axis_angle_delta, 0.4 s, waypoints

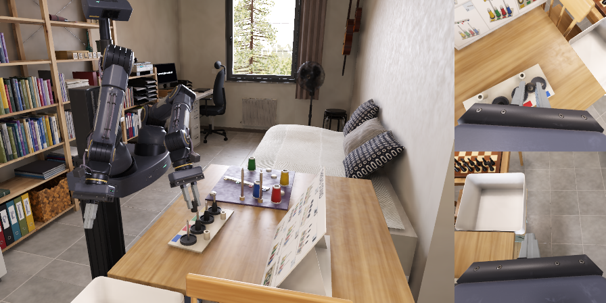R 227 -543 955, 6 -53 -85, -99 -11 0, 0. L 485 -334 956, 37 -29 -88, -62 -79 0, 21. Base. Camera 865 -1249 1465, -26 91 -31, 96 28 0

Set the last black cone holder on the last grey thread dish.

right position: 0.0 0.0 0.0; rotation: -0.91 0.14 -0.39 0.1; gripper: 0.0
left position: -1.4 -3.1 -0.9; rotation: -0.17 0.02 -0.99 1.8; gripper: 1.0
base: 0.0 0.0 0.0
